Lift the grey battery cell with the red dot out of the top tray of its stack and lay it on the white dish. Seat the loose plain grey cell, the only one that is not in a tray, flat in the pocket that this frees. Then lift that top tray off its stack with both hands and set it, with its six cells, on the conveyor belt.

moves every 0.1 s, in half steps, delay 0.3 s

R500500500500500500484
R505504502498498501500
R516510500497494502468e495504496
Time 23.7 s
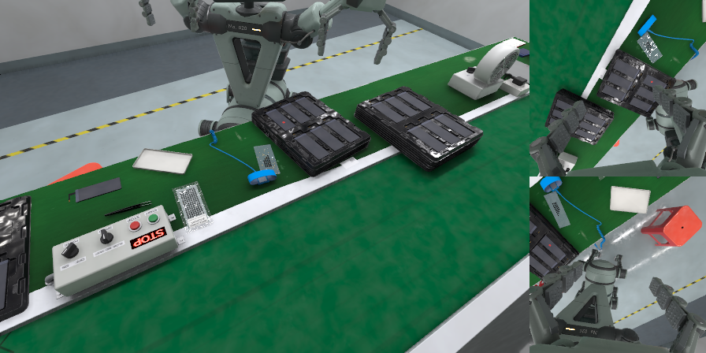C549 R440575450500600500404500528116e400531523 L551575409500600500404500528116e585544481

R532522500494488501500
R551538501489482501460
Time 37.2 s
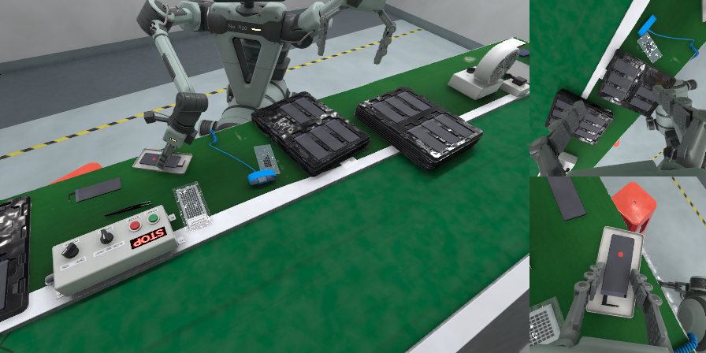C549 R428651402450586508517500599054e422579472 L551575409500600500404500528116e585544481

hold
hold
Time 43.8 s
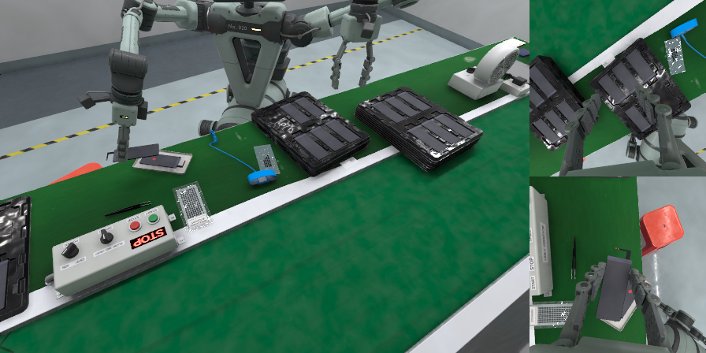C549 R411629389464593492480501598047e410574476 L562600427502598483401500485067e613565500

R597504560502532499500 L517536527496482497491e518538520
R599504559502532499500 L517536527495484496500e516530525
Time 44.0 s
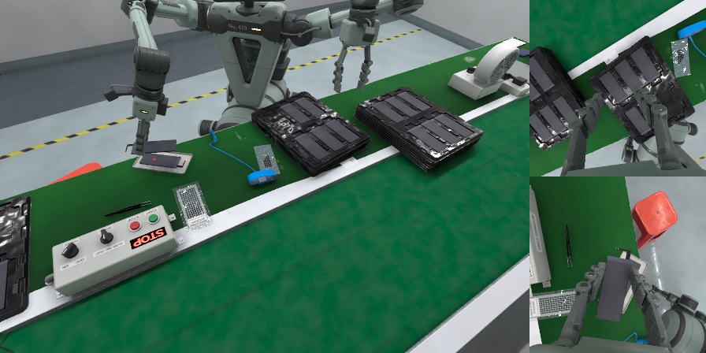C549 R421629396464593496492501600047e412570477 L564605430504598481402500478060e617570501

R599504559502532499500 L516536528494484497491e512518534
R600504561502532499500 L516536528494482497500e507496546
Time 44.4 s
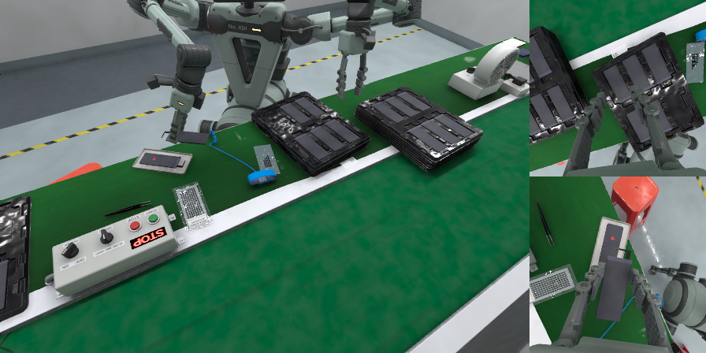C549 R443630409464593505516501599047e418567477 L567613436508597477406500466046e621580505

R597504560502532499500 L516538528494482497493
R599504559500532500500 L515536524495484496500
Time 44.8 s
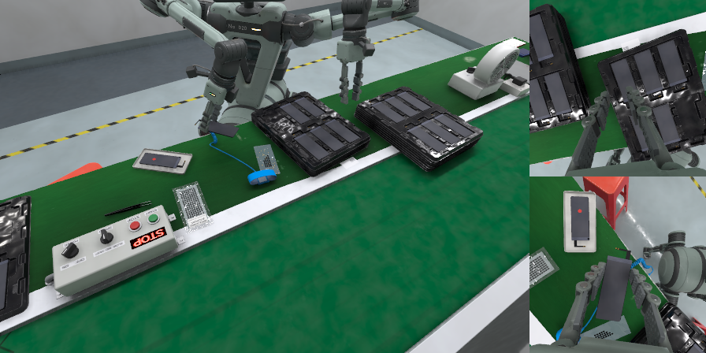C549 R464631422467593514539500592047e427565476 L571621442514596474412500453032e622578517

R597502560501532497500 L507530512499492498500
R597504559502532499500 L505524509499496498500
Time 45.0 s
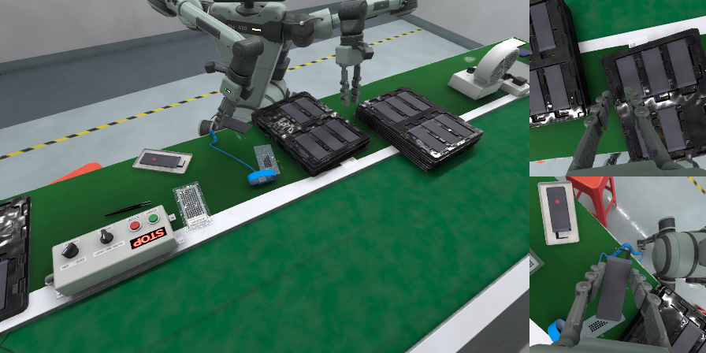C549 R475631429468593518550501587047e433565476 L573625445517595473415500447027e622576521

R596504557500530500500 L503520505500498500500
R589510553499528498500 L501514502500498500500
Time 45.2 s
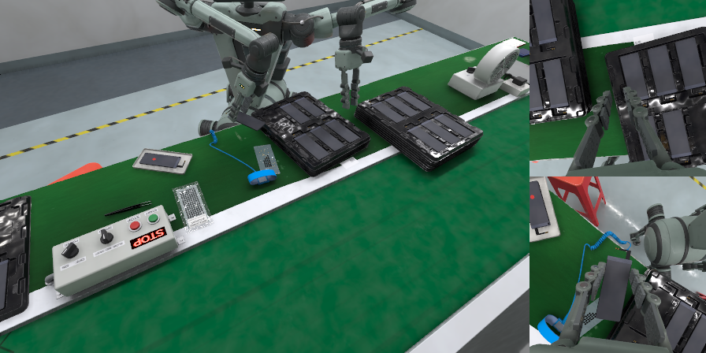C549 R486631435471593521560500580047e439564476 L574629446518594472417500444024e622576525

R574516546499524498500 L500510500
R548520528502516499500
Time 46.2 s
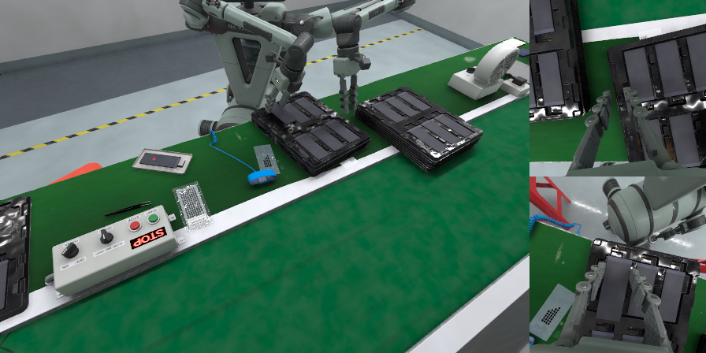C549 R514637452479593530581500558047e454567477 L575634448520594472419500442024e621575526

R498528501
R499522498
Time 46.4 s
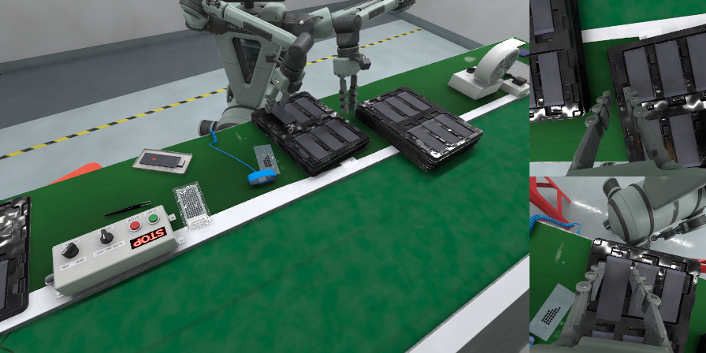C549 R514638452479593529581500558047e454567477 L575634448520594472419500442024e621575526

R499514498
R500508500
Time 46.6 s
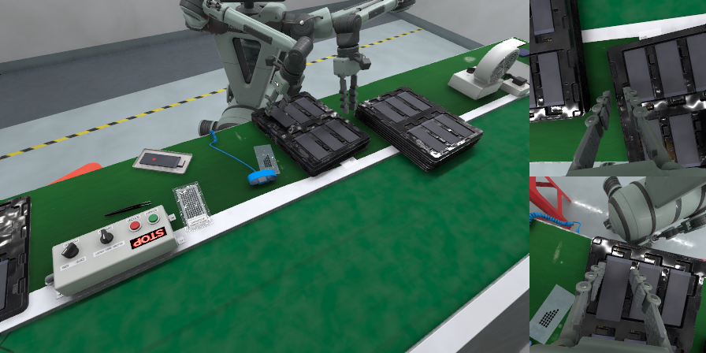C549 R513641452479593529581500558047e454568476 L575634448520594472419500442024e621575526

hold
hold
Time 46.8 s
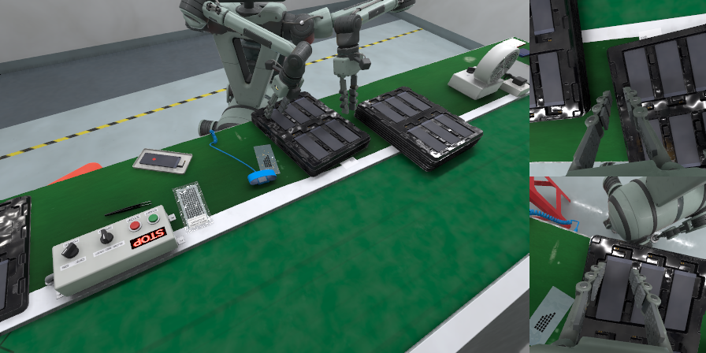C549 R513643452479593529581500558047e454570476 L575634448520594472419500442024e621575526

R500506500498500501510
R500506500498500501505
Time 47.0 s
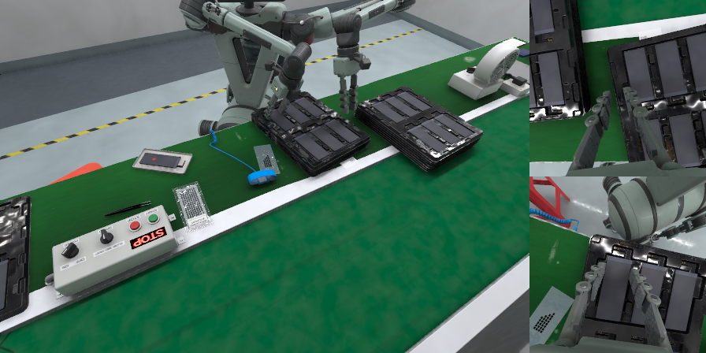C549 R513643452479593529581500558047e453570476 L574634448520594472419500442024e621575526

hold
hold
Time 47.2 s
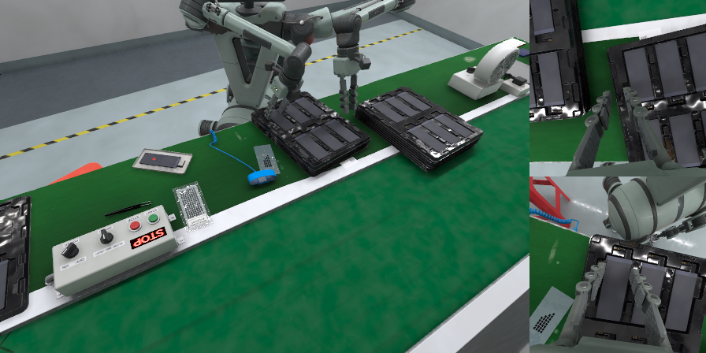C549 R513644452479593529581500558047e453570476 L574634448520594472419500442024e621575526

hold
hold
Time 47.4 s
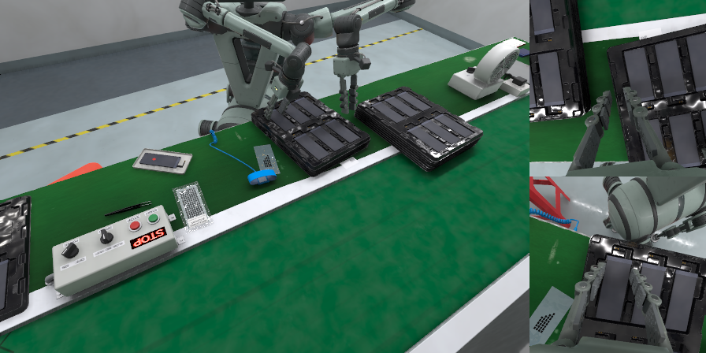C549 R513644452479594529581500558052e453570476 L574634448520594472419500442024e621575526

hold
R500504500
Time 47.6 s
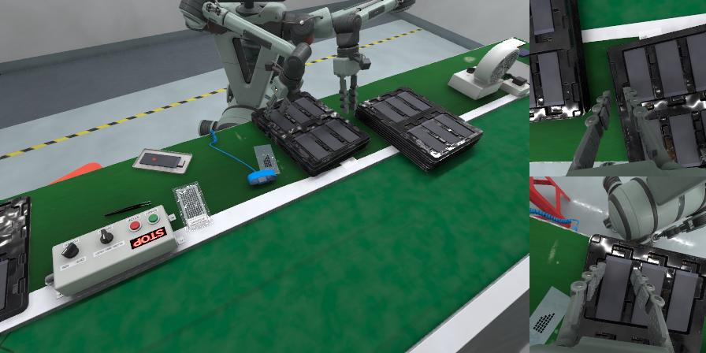C549 R513644452479594529581500558052e453570476 L574634448520594472419500442024e621575526

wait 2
R500492500 L499510498
R500480500 L497518499
R495468498490500494500 L497514499
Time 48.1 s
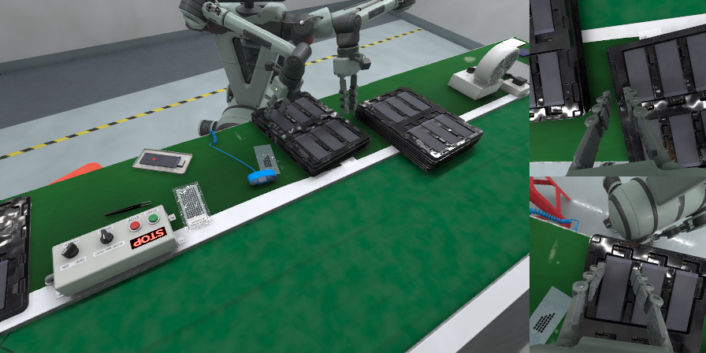C549 R513644452479594529581500558052e453570476 L574634448520594472419500442024e621575526

R489466497478500485482 L498504501
R484478495466500476500
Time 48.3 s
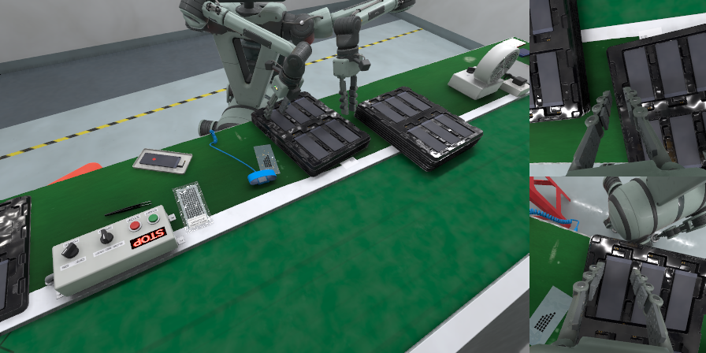C549 R513642452479594529581500558052e453569476 L574635447520594472419500442024e621575525

R482494492457500469471
R480500493456500465500
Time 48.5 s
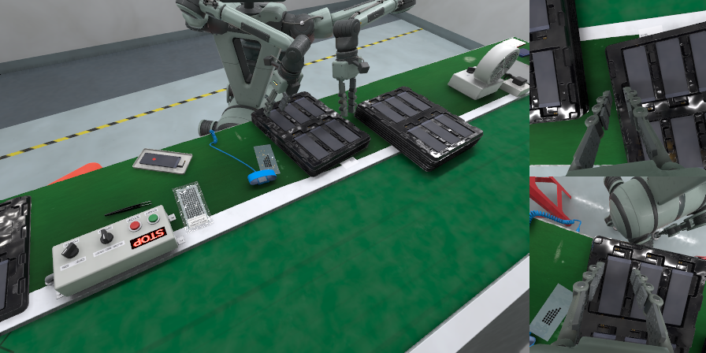C549 R513639452482596523581501558052e451566477 L574637447520594472419500442024e622575525

R478500494454500466500
R478500494454500466500
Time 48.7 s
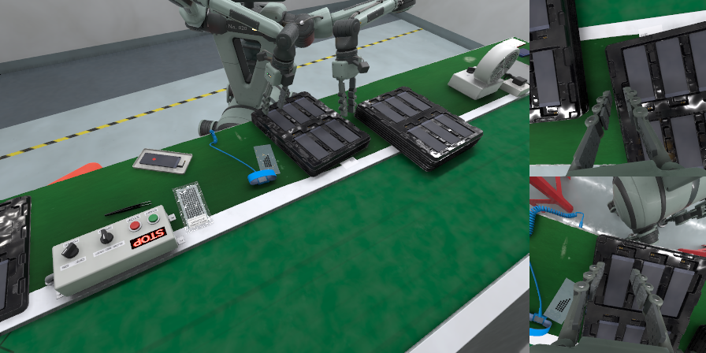C549 R511637451492599509582501558047e442560479 L574637448520594472419500442024e622575525

R480498493454500466500
R483498494459500468500
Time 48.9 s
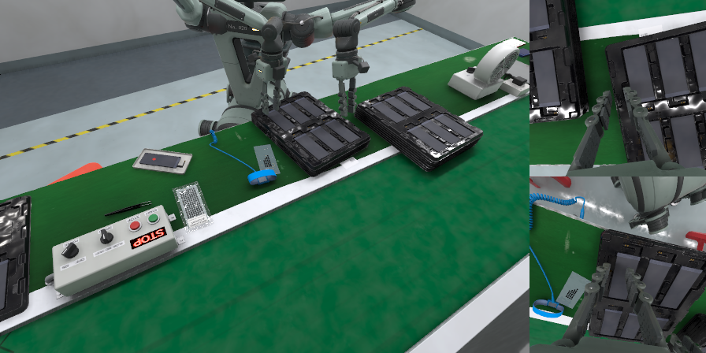C549 R508637450505599491582501558024e431554483 L574637448520594472419500442024e622575525

R486498496465498474500e483452555
R485500497467498477500
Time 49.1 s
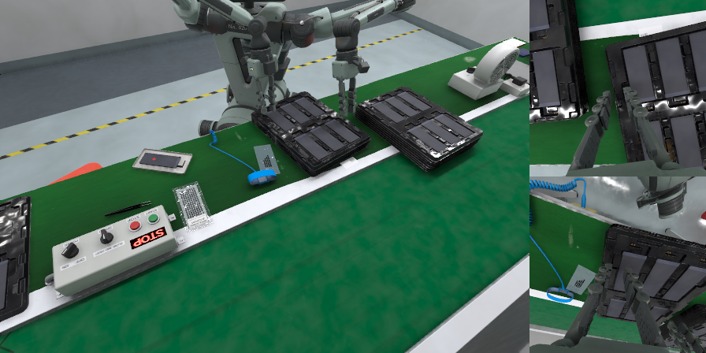C549 R506637449518595473582501557023e422549488 L574637448520594472419500442024e622575525

R486500499470500478500e473496513
R488500500472500479500e441542476
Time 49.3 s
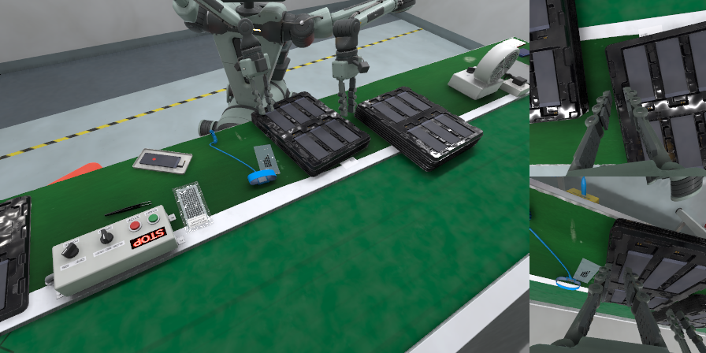C549 R504637448529586459582500557023e416544494 L574637448520594472419500442024e622575525

R491500496477500483500
R495498496484500488500
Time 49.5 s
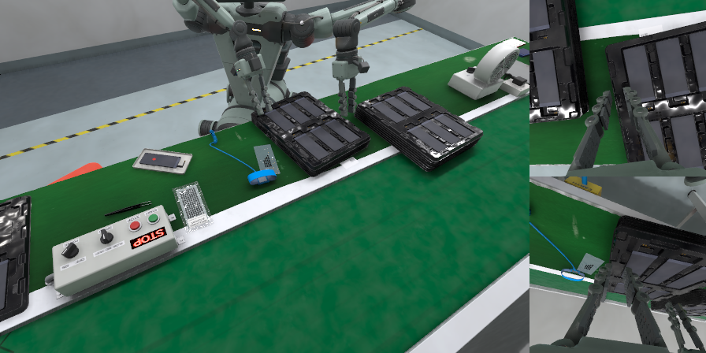C549 R502637448536578449581501558023e416539500 L574637448520594472419500442024e622575525

R498496497492500493500
hold
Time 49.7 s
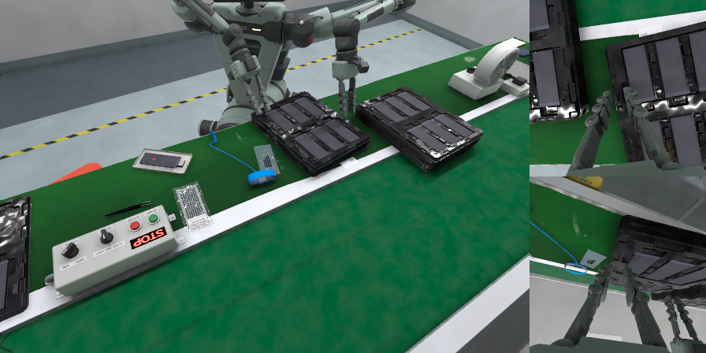C549 R501637448542570441581500558023e409543498 L574637447520594472419500442024e622575525

hold
hold
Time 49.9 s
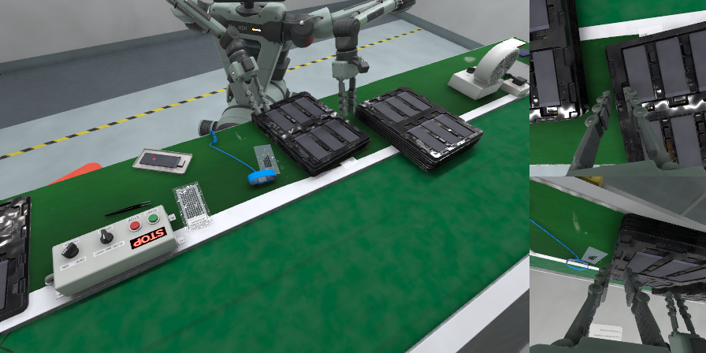C549 R501637448544565438581500558023e405548495 L574637448520594472419500442024e622575525

R500510500 L502510499
R501520497 L501520497
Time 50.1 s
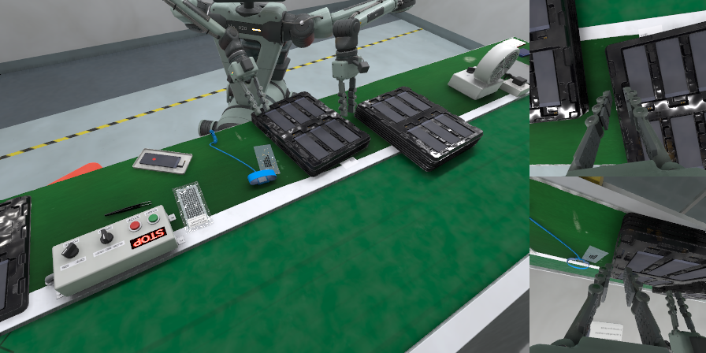C549 R501637448545564438582500558023e403549494 L574637448520594472419500442024e622575525

R501528497e505520481 L501526497
R499530498498500501500e504520479 L499530498
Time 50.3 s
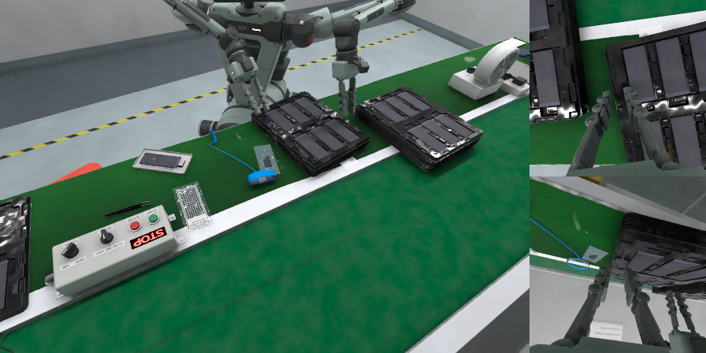C549 R501637448544564438581500558023e403549494 L574637447520594472419500442024e622575525

R500522500 L500524500
R500516500 L500516500
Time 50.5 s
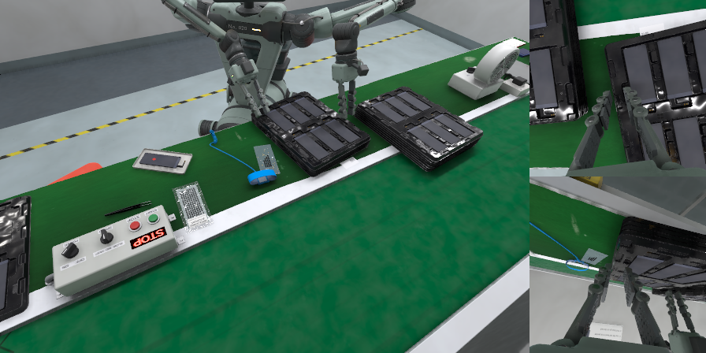C549 R501640448544564438581500558023e403551493 L574639447520594472419500442024e622575525

R500508500
R500504500
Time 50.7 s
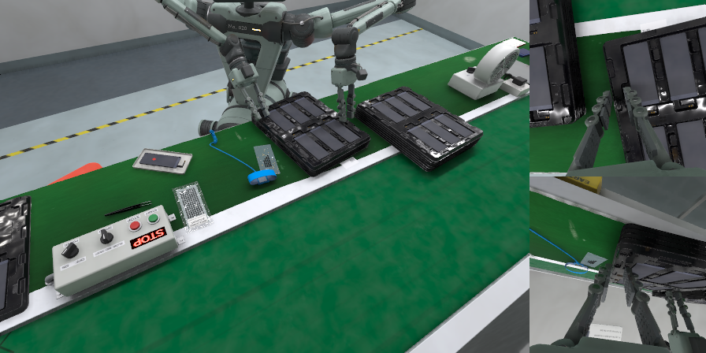C549 R501643448544564437581501558023e404554490 L574643447520594472419500442024e622575524

L500504500
R500504500503500501477 L500504500500500500476
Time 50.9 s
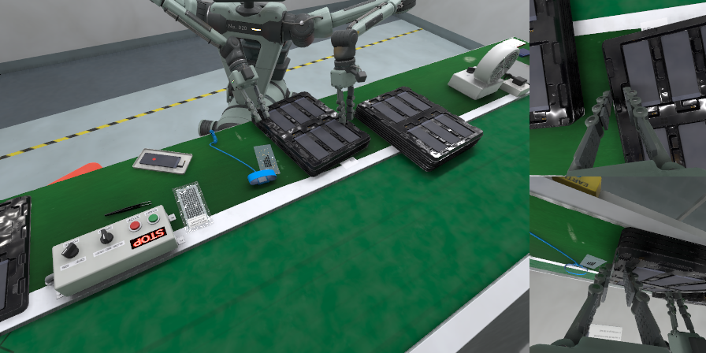C549 R501644447544564437581501558023e404555489 L574644447520594472419500442024e622575524

hold
R500504500500500500500
hold
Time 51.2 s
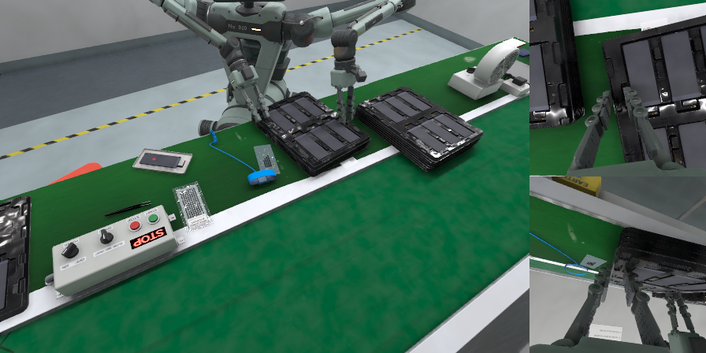C549 R501644447544564437581501558023e404556489 L574644447520594472419500442024e622575524

hold
hold
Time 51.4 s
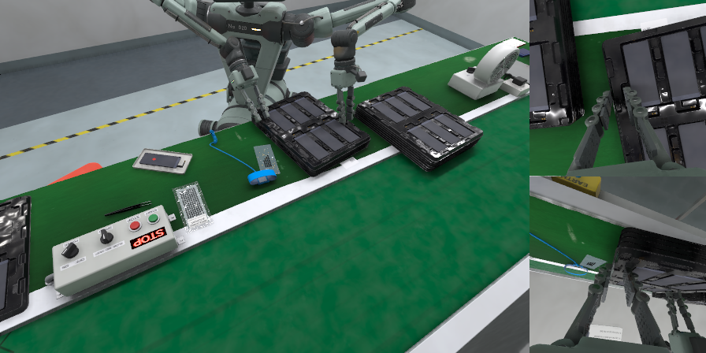C549 R501644447544564438581500558023e404555489 L574644447520594471419500442024e622575524

hold
hold
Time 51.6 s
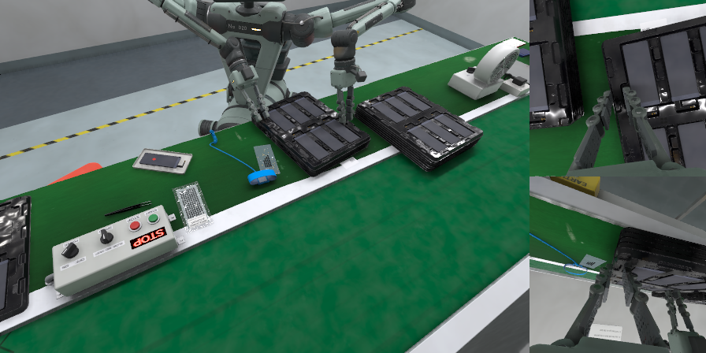C549 R501644447545563437581500558017e404556489 L574644447520594471419499442019e622575524

hold
hold
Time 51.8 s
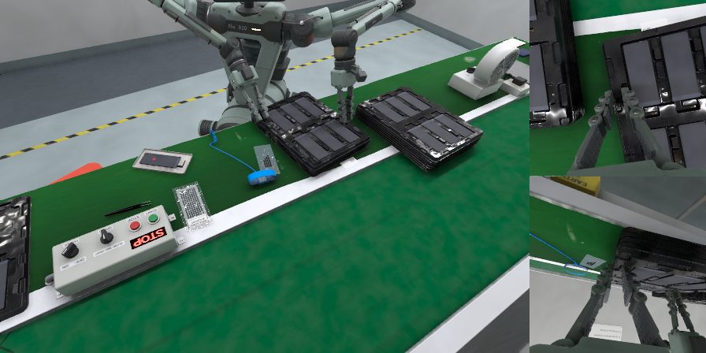C549 R501644447545563437581500558016e404556489 L574644447520594471419500442017e622575524

R499494498 L500494500
R499482498 L500482500
R500462496e503460530 L501462497
R501446490 L501448490
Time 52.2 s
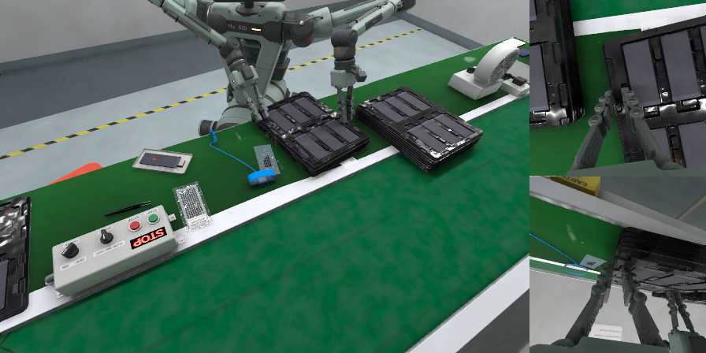C549 R501644448545564437581500558016e404556489 L574644447520594472419500442017e622575524

R505438468 L507442464
R511442441497502499500e516464525 L512444436500502500500
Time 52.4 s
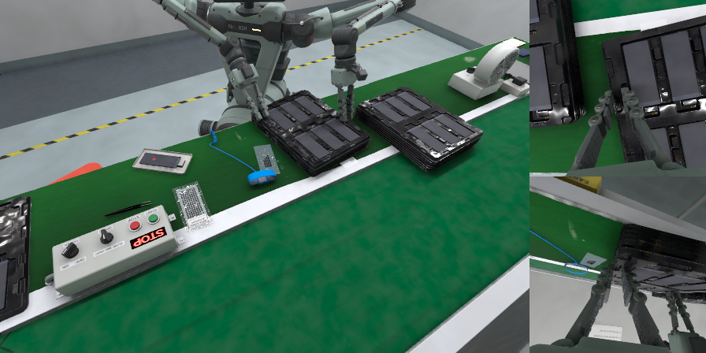C549 R501641447545564438581500558016e404554490 L574641447520594472419500442017e622575524

R517464420496504497500e527486499 L518464410497502499500
R518488410495504496500e529510477 L520488400495504498500
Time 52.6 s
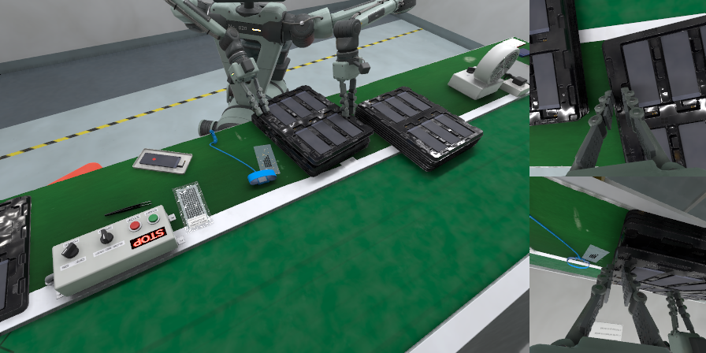C549 R501635446544564438581501558016e404549494 L575635445520594472419500442017e622576524

R515500423 L515502416
R510502444498502497500 L512502439
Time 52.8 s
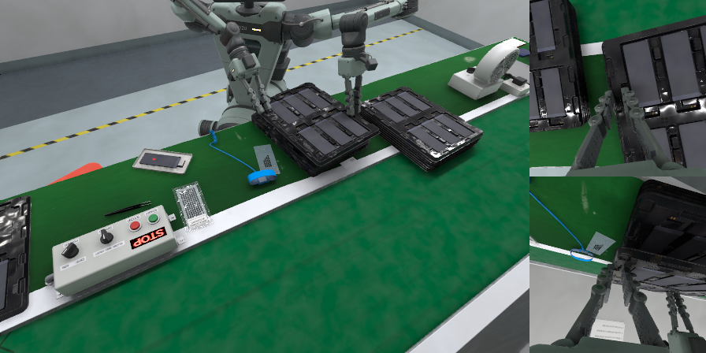C549 R503629438544564437582501558016e406545498 L576629437520594473418501443017e622578517

R508498457496502497500 L509498449e495534457
R506502458 L510500451e493496474
